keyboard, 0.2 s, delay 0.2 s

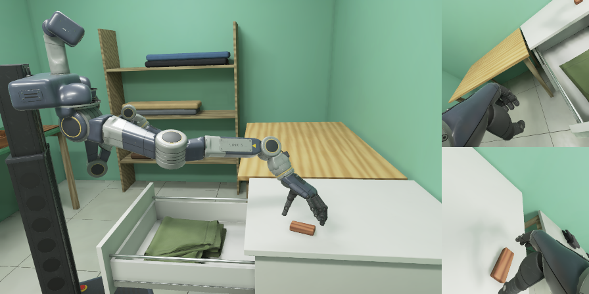R 239 493 815, -3 99 -14, 89 -3 -45, 96, tips 15 -13 123, 21 106 124, 4 106 125, -13 107 122, -28 102 104. L -314 444 1367, 5 100 1, -99 5 -15, 31, tips 15 -24 124, 21 -70 125, 4 -70 125, -13 -71 122, -28 -73 109. Base. Camera 747, -1 30 95, 100 4 0

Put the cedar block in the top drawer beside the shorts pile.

R> a1 f9 L> x1
